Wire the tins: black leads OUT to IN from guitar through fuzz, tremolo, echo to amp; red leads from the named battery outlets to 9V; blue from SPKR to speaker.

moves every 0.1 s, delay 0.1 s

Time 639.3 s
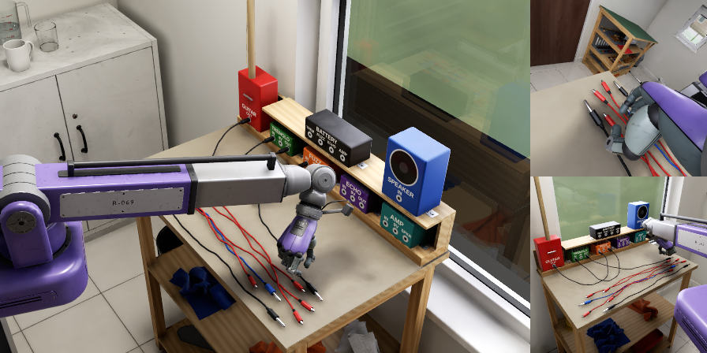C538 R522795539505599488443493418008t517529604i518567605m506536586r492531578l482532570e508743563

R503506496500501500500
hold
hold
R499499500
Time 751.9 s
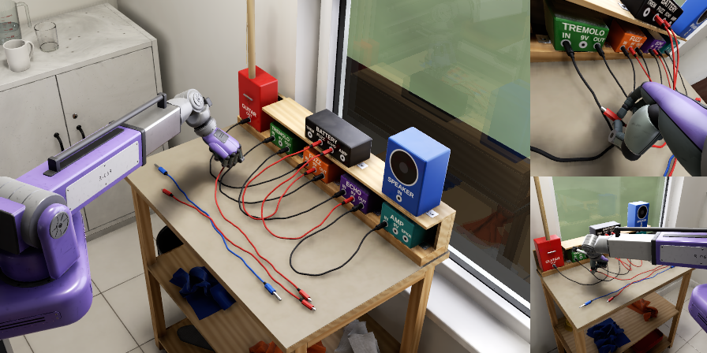C538 R472794648495599512593509464000t518537605i519555604m507533570r492529564l483531557e437738625

hold
B502503500
B509511500
B515520500
B515521500
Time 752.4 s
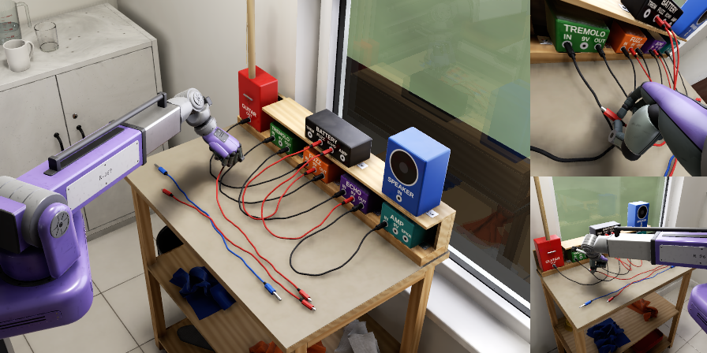C538 R473793649495599513593509464000t518537605i519555604m507533570r492529564l483531557e437738627

B508512500
hold
hold
hold
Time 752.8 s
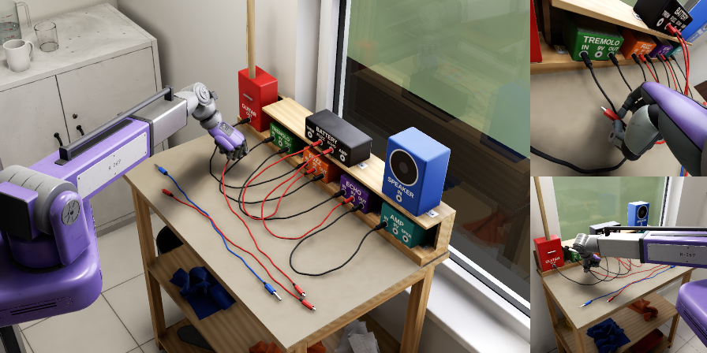C538 R475794657495599512593509464000t518537605i519555604m507533570r492529564l483531557e440738634

hold
hold
hold
hold
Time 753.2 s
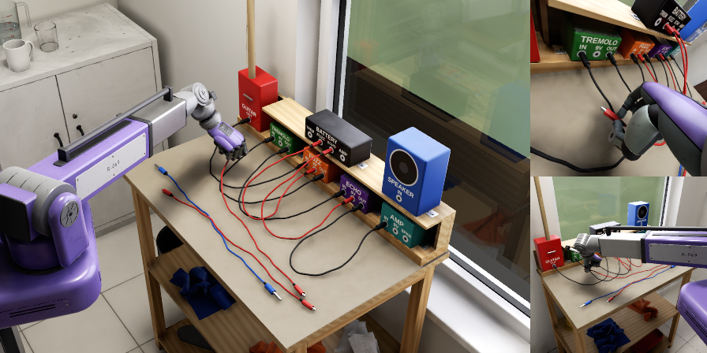C538 R475794656495599512593509464000t518537605i519555604m507533570r492529564l483531557e440738634

R503498498500503500500
R507496498500507500500
R510495497500512501500
R512494497501515501500
R514494497501517501500
